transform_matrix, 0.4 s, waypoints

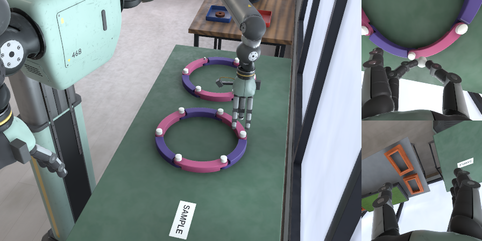R 398 -467 440, 0 0 -100, 0 100 0, 126, tips 0 -75 145, 23 74 147, 0 74 147, -23 74 147. L 464 348 103, 3 -6 -100, -41 91 -7, 15, tips 0 17 144, 23 -84 143, 0 -16 146, -23 -78 145. Base. Camera 849 -692 934, -41 67 -62, 85 52 1
right matrix: -1.000 0.000 -0.002 0.398 0.000 1.000 0.002 -0.467 0.002 0.002 -1.000 0.440; gripper: 0.126; thumb: 0.000 -0.075 0.145; index: 0.023 0.074 0.147; middle: 0.000 0.074 0.147; ring: -0.023 0.074 0.147
left matrix: -0.913 -0.406 0.029 0.464 -0.407 0.911 -0.062 0.348 -0.001 -0.069 -0.998 0.103; gripper: 0.015; thumb: 0.000 0.017 0.144; index: 0.023 -0.084 0.143; middle: 0.000 -0.016 0.146; ring: -0.023 -0.078 0.145
base: 0.000 0.000 0.000

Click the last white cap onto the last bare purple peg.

right matrix: -1.000 0.000 -0.002 0.398 0.000 1.000 0.001 -0.467 0.002 0.001 -1.000 0.440
left matrix: -0.863 -0.505 0.028 0.386 -0.506 0.860 -0.059 0.437 0.006 -0.065 -0.998 0.105; gripper: 0.000; thumb: 0.000 0.006 0.141; index: 0.023 -0.079 0.144; middle: 0.000 0.001 0.139
